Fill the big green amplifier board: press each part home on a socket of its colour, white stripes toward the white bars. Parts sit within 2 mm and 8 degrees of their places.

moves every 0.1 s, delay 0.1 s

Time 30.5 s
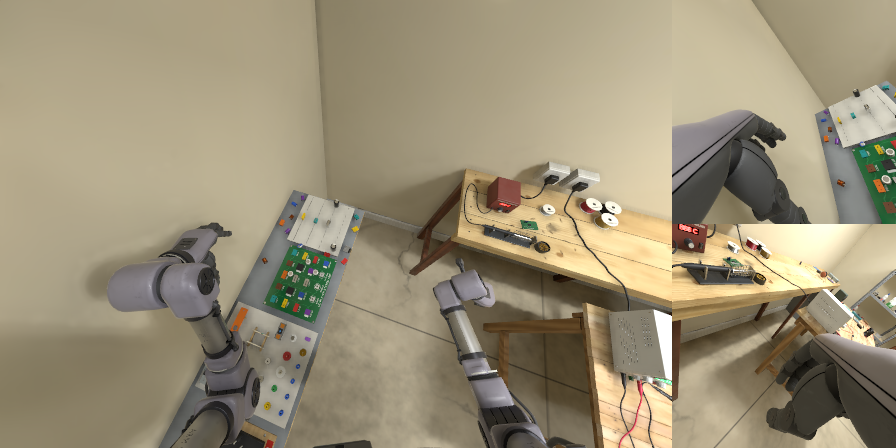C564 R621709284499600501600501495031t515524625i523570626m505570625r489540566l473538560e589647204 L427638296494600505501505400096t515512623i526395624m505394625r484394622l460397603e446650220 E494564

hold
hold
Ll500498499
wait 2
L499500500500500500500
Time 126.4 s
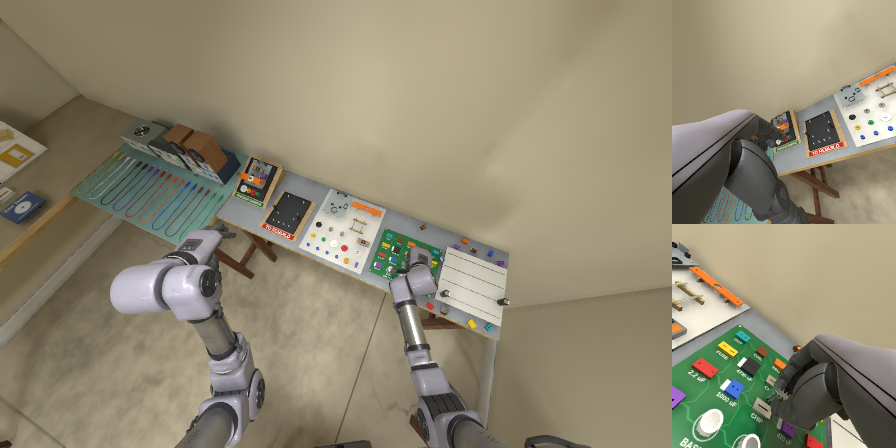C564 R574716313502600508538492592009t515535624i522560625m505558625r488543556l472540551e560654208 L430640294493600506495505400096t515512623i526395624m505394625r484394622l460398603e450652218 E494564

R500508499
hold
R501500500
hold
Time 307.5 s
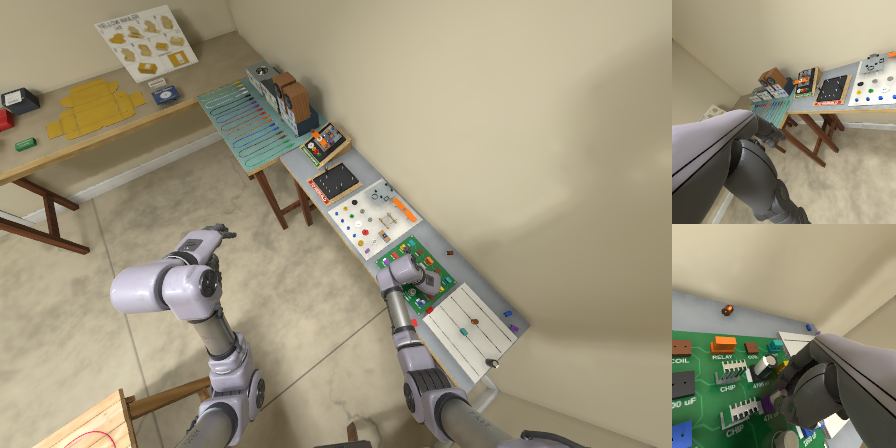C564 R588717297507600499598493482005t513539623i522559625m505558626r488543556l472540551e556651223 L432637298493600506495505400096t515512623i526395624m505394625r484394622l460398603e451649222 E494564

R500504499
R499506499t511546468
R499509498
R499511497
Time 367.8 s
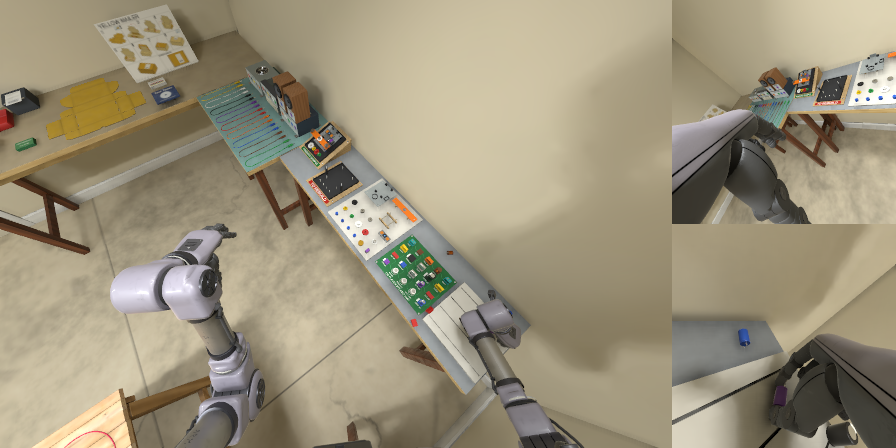C564 R647723256501600493592497461013t514527624i522566626m505545564r488542557l472540551e606638198 L432637298493600506495505400096t515512623i526395624m505394625r484394622l460398603e451649222 E494564

Rt501494500i501506500m500499503r500499502l500499502
Rt501494500m500499506r500499505l501498505
Rm500499507r500498506l501498506
Rm500500506r500499506l500499505
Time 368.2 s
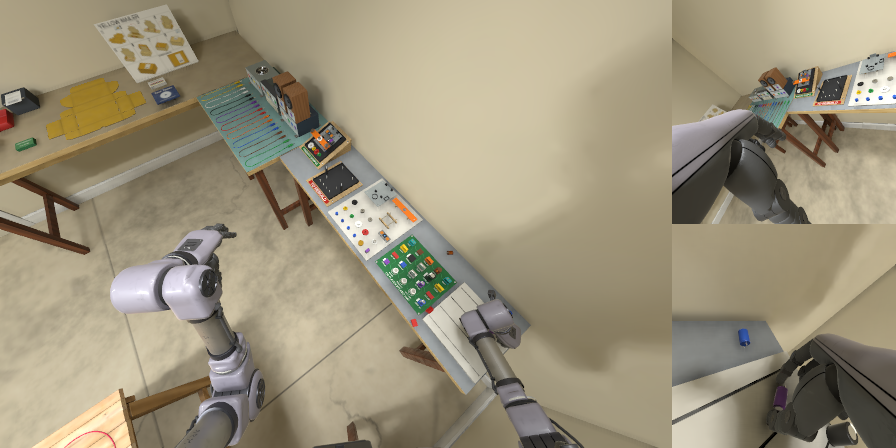C564 R647723256501600493592497461021t515522624i523571626m505544568r489541560l473538554e606638198 L432637298493600506495505400096t515512623i526395624m505394625r484394622l460398603e451649222 E494564

Rm500500504l500500504
R500499500m500500503r500500502
R500494500499499500500r500500501
R500489500498498499500r500500501
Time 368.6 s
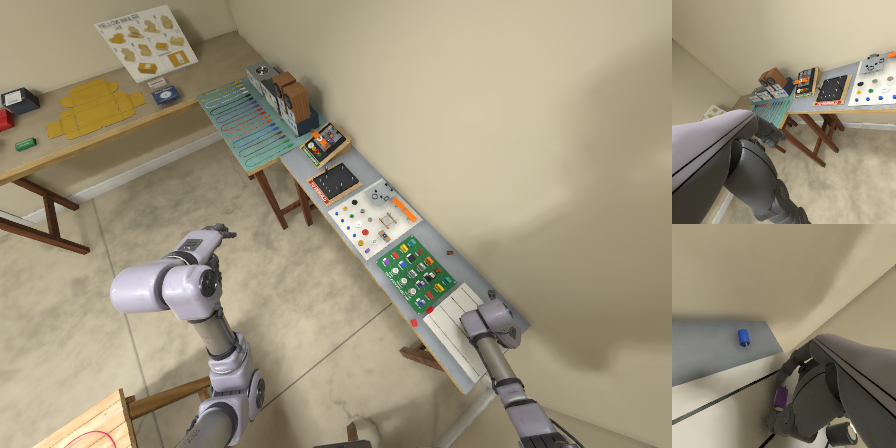C564 R647722255501600493592496461022t515521624i523572626m505543574r489540565l473538559e606638197 L432637298493600506495505400096t515512623i526395624m505394625r484394622l460398603e451649222 E494564

R499489501497494497500
R498492501495490496500
R498496501493487495500
R498497501492485494500
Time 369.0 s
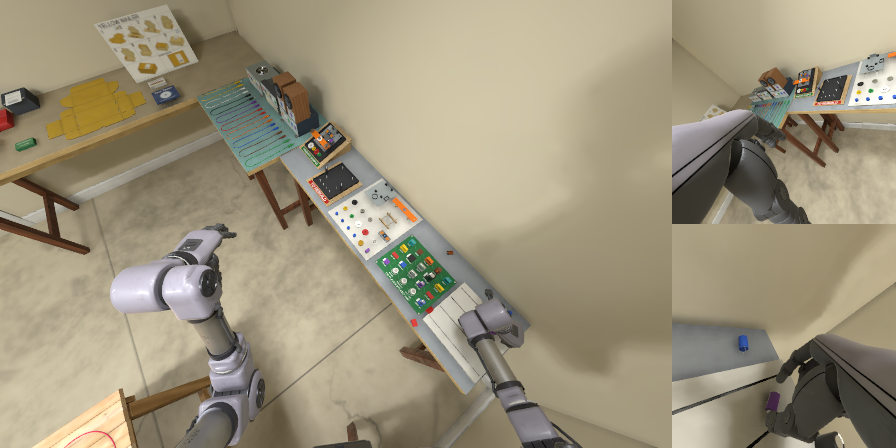C564 R647718256508599486596488475022t515521624i523572626m505543574r489540566l473538559e605638196 L432637298493600506495505400096t515512623i526395624m505394625r484394622l460398603e451649222 E494564

R498498501492485494500
R498499501491485494500
R498499501492485494500
R497500501492485494500
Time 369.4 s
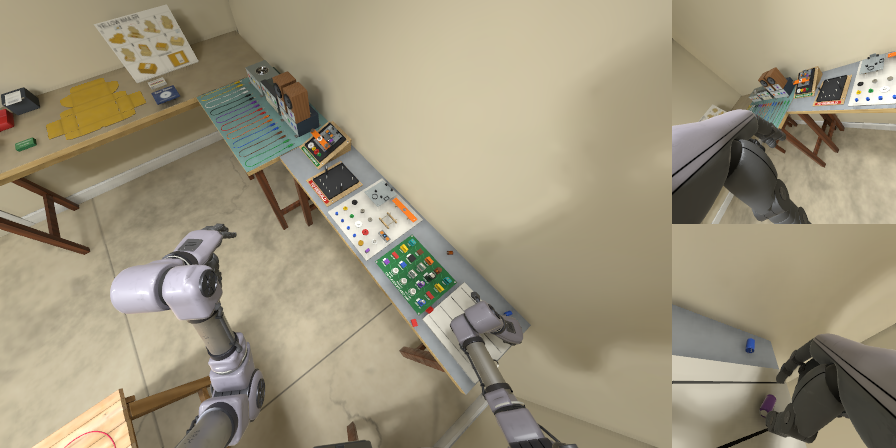C564 R647717256521595477598478500022t515521624i523572626m505543574r489540566l473538559e600641194 L432637298493600506495505400096t515512623i526395624m505394625r484394622l460398603e452649222 E494564

R497500500492484494500
R497500501492485494500
R498500500492485494500
R497501501492485494500
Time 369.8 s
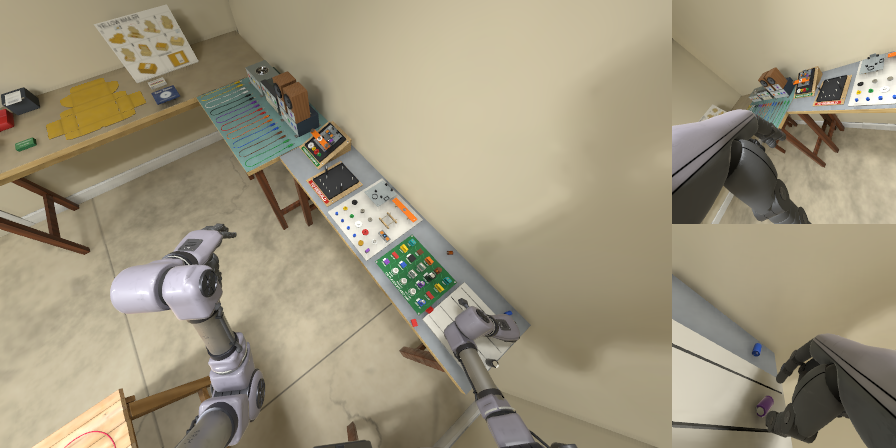C564 R646717256536589471592471526022t515521624i523572626m505543574r489540566l473538559e596642192 L432637298493600506495505400096t515512623i526395624m505394625r484394622l460398603e452649222 E494564

R498501500492485494500
R498501500492484494500
R498501500492485494500
R497501500492485494500
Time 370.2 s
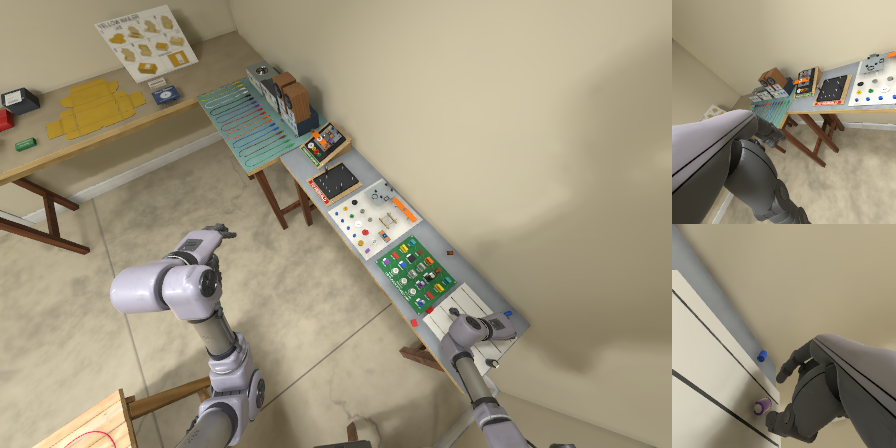C564 R646717256550582471582468548022t515521624i523572626m505543574r489540566l473538559e594642190 L432637298493600506495505400096t515512623i526395624m505394625r484394622l460398603e452649222 E494564

R497501500493485495500
R498501499493485495500
R498501499492485494500
R498501500492485494500
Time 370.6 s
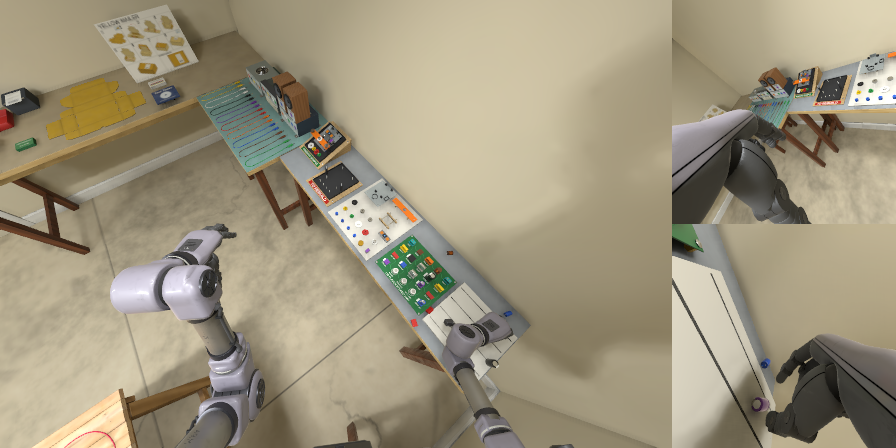C564 R645717256563573474565468569022t515521624i523572626m505543574r489540566l473538559e593641186 L432637298493600506495505400096t515512623i526395624m505394625r484394622l460398603e451649222 E494564

R498501500492485494500
R499501499492485494500
R499501499492485495500
R499501499492485495500
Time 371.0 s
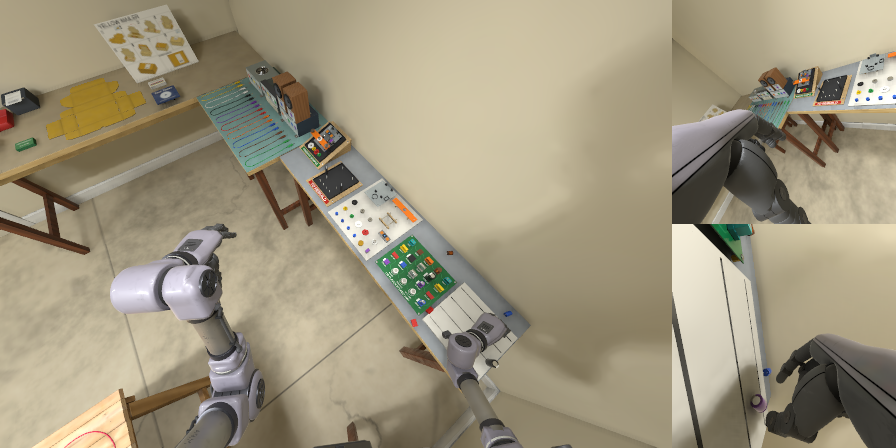C564 R645717256575564481544473586022t515521624i523572626m505543574r489540566l473538559e594639183 L432637298493600506495505400096t515512623i526395624m505394625r484394622l460398603e451649222 E494564

R499501498493487495500
R499502499495489496500
R500501500497494498500
hold
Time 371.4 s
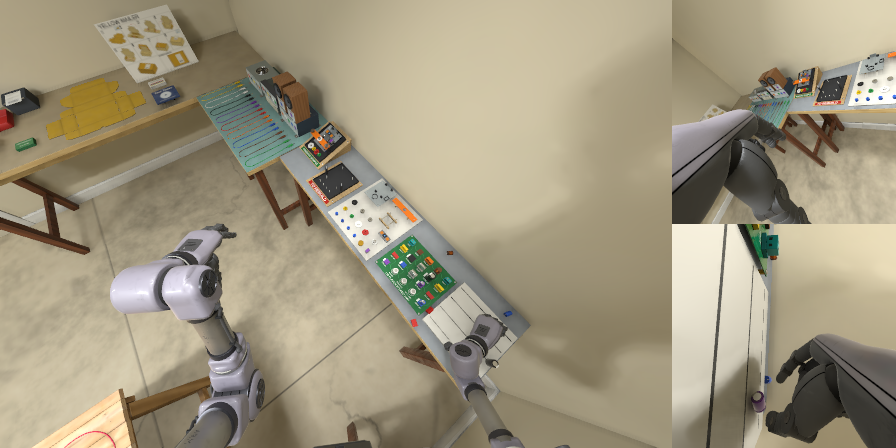C564 R645717256582557490526479594022t515521624i523572626m505543574r489540566l473538559e596637180 L432637298493600506495505400096t515512623i526395624m505394625r484394622l460398603e451649222 E494564

R500500500
hold
Rt500502500i500498500
R500499499501502503500t500505500i499495500
R501498498501505505500
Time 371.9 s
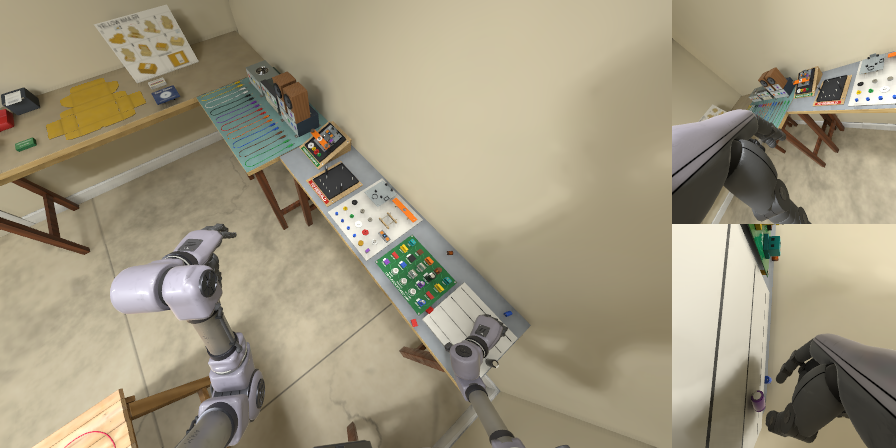C564 R645717256581557490526480594020t515522624i523571626m505543574r489540566l473538559e596637180 L432637298493600506495505400096t515512623i526395624m505394625r484394622l460398603e451649222 E494564

R502498498501506506500i500497499
R501499498501506506500t501507499i500493498m500500498r500500498l500500499
Rt500499500i500500501m500501500r500500501l500500501
Rt500502500i500497500m500500499r500501500l500499500
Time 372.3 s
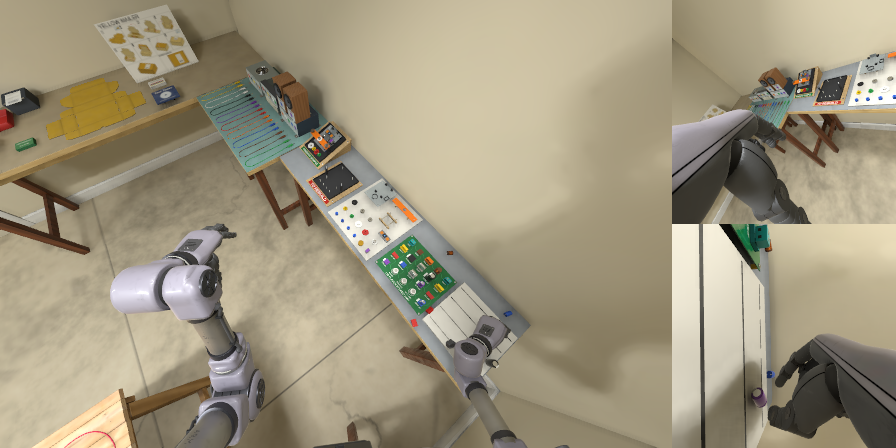C564 R645717255575565484536481591010t515528624i522564624m505543573r489540565l473538559e597636179 L432637298493600506495505400096t515512623i526395624m505394625r484394622l460398603e451649222 E494564

Rt499498501i500503501m500500501r500500501l500500501
Rt500499500
R500501500t500499500
R500507500
R500512500
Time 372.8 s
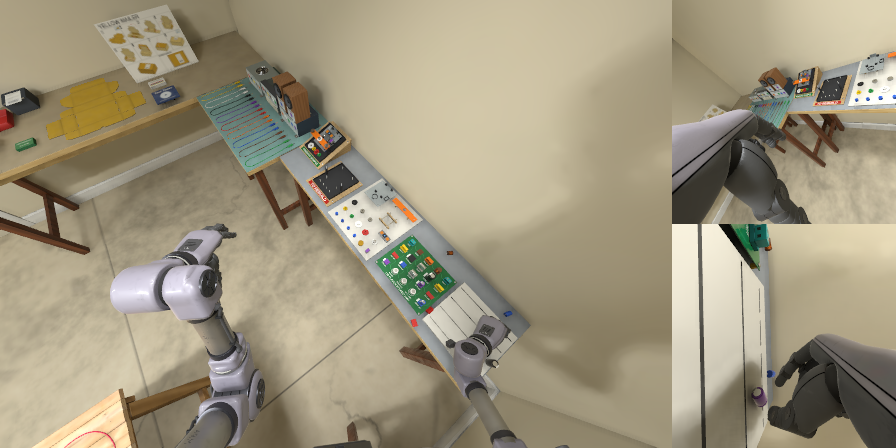C564 R645717255575564484536481591014t515526624i522566626m505544574r489540566l473538560e597637180 L432637298493600506495505400096t515512623i526395624m505394625r484394622l460398603e451649222 E494564

R499513500
R499512500
R500507500
hold
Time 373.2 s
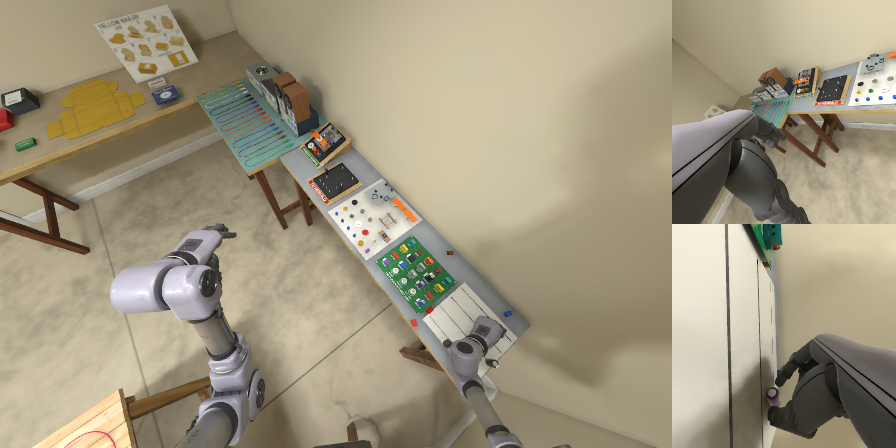C564 R645723255575564484536481591014t515526624i522566626m505544574r489540566l473538560e595639183 L432637298493600506495505400096t515512623i526395624m505394625r484394622l460398603e451649222 E494564

hold
hold
Rt500503500i499496500
Rt500505500i499494500
Rt500505500i499494500
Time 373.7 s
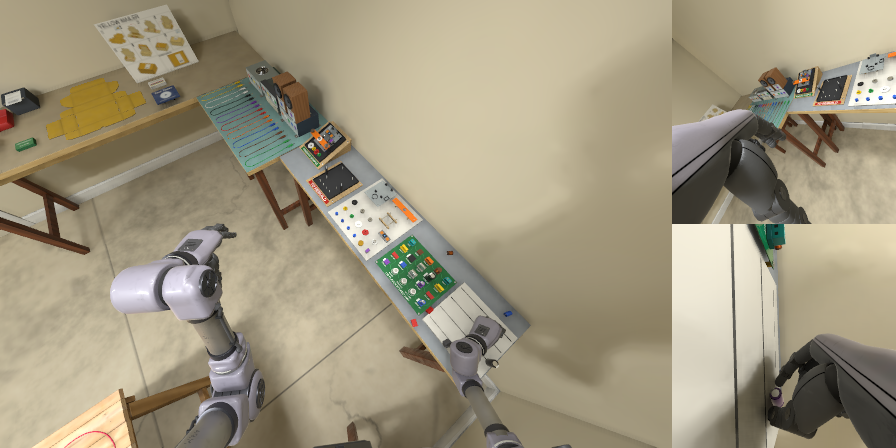C564 R645723255575564484536481591011t515528624i522564626m505544574r489540566l473538560e595639183 L432637298493600506495505400096t515512623i526395624m505394625r484394622l460398603e451649222 E494564

Rt500504500i499494499
Rt500504500i499494499
Rt500499500i500497500
Rt501504499i500496499r500500499l500500499
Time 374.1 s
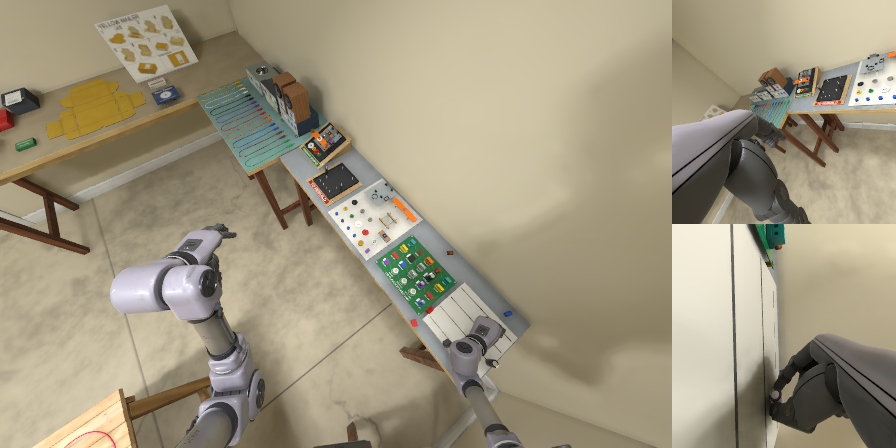C564 R645723255575564484536481591005t515532625i521559626m505544574r489540566l473538560e595639183 L432637298493600506495505400096t515512623i526395624m505394625r484394622l460398603e451649222 E494564

Rt501509497i499492497m500500497r500500497l500500497
Rt501512496i499489495
Ri499490496m500500497r500500497l500500497
R500496500t502511497i499489496m500500497r500500497l500500498
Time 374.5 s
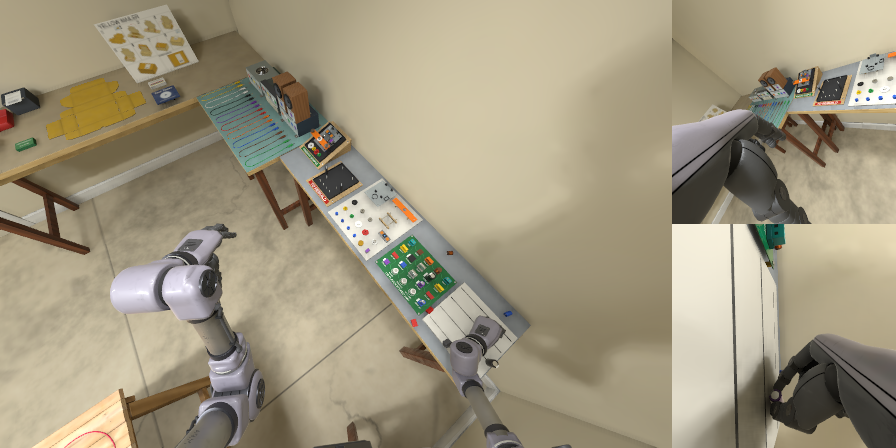C564 R645723255575564484536481591003t514533624i521557625m505544572r489540564l473538557e595639183 L432637298493600506495505400096t515512623i526395624m505394625r484394622l460398603e451649222 E494564

R500489500t503511497m500500497r500500497l500500498
R500481500500500501500m500500497r500500497l500500498
R499474501499499503500
R498470502499497506500m500500497r500501497l500501498
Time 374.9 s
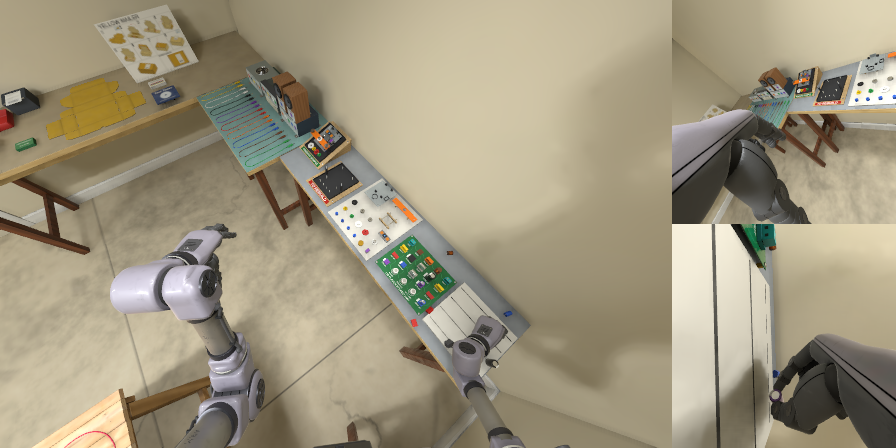C564 R645717255574565484536482591003t514533624i521557625m505544568r489540560l473538554e598635178 L432637298493600506495505400096t515512623i526395624m505394625r484394622l460398603e451649222 E494564

R495470505498495510500
R491474508497494513500m500500497r500501498l500501498
R487481510497493515500
R484485512497492516500m500501498r500501499l500501498
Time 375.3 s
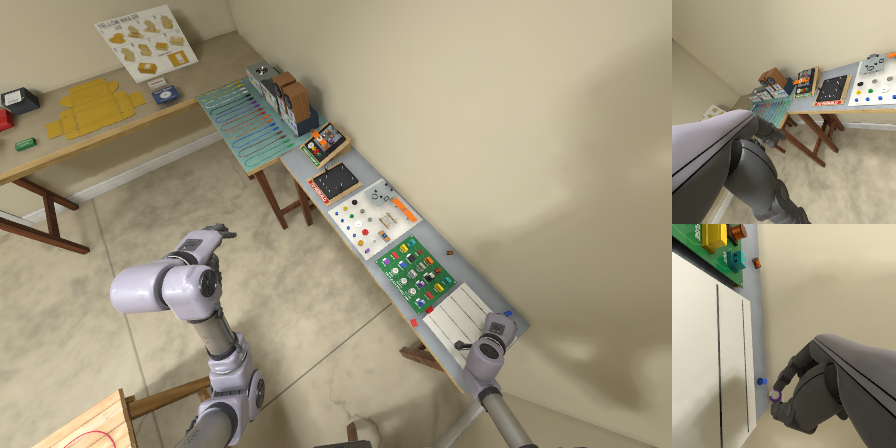C564 R642706257565575486532489594003t514533624i521557625m505544565r488541557l473539553e606627173 L432637298493600506495505400096t515512623i526395624m505394625r484394622l460398603e451649222 E494564

R483489513497493516500
R481491514496493516500
R481493515496493516500
R480494515497493516500
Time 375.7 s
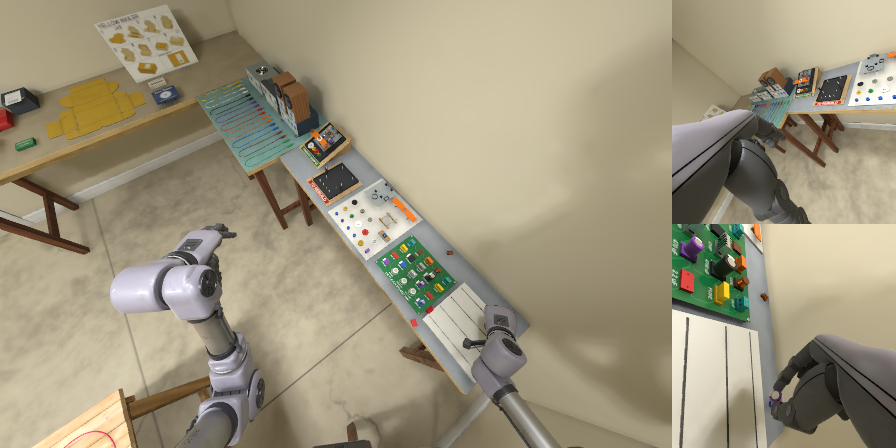C564 R634701262547588489522501598003t514533624i521557625m505545563r488542556l472540551e616620173 L432637298493600506495505400096t515512623i526395624m505394625r484394622l460398603e451649222 E494564

R479495516497493516500
R478497516497492517500
R478497517497492517500
R479497517496493516500
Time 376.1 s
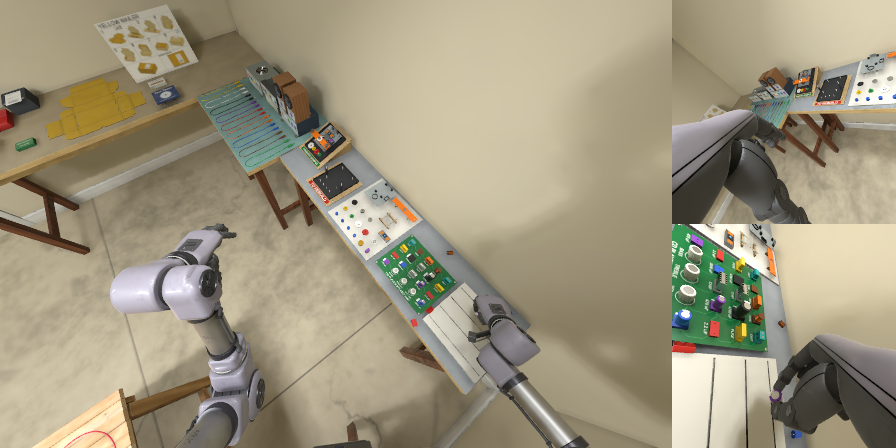C564 R622699270522597488507511599003t514533624i521557625m505545563r488542556l472540551e625614181 L432637298493600506495505400096t515512623i526395624m505394625r484394622l460398603e452649222 E494564

R479498517496493516500
R478499518497493517500
R478500517497493517500
R478500517496493517500
